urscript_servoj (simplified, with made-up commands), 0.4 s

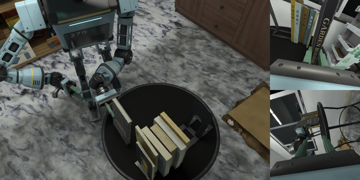R joints 63 58 -107 123 -86 -60 31, 364 -146 65, 84 54 0, 1 -1 -100, 50. L joints 48 -10 -43 91 -56 -66 -117, 603 2 138, 95 18 -24, 20 -98 8, 20. Torso joints 373. Base. Camera 1188 -82 1100, -57 19 -80, 35 94 -3
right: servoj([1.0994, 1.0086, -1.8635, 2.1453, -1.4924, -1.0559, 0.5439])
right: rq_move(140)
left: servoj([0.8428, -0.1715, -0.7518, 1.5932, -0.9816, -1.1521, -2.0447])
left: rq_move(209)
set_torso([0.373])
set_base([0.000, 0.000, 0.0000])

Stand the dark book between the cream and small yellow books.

right: servoj([1.0990, 1.0087, -1.8640, 2.1452, -1.4938, -1.0561, 0.5445])
left: servoj([0.8786, -0.1977, -0.7736, 1.4938, -1.0791, -1.1752, -2.0070])
left: rq_move(255)
